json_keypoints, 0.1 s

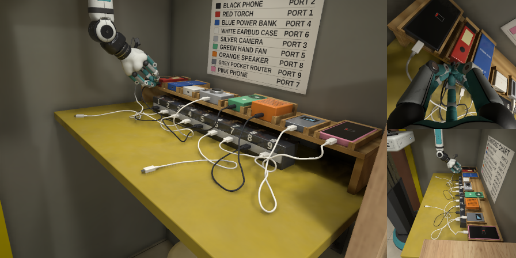R 571 190 121, 74 -1 -67, -22 -95 -23, 9, tips 0 -12 145, 9 -3 144, 7 10 145, -7 11 145, -13 -5 145. Base. Camera 27 -681 300, 62 71 -34, 77 -64 5
{"arm": {"points": [481.8, 191.6, 201.0, 574.1, 203.8, 123.9, 567.8, 176.6, 117.4], "thumb": [0.0, -12.0, 145.1], "index": [8.8, -3.1, 143.7], "middle": [6.6, 9.6, 144.8], "ring": [-7.2, 11.1, 145.4], "little": [-12.6, -4.7, 145.0]}, "base": [0.0, 0.0, 0.000]}

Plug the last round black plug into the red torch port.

{"arm": {"points": [490.3, 192.4, 203.6, 582.4, 200.6, 126.4, 578.0, 181.7, 121.8], "thumb": [0.0, -8.7, 143.2], "index": [5.4, -1.6, 141.9], "middle": [3.9, 5.2, 141.8], "ring": [-2.9, 4.1, 141.4], "little": [-6.1, -1.7, 141.8]}, "base": [0.1, 0.0, 0.000]}
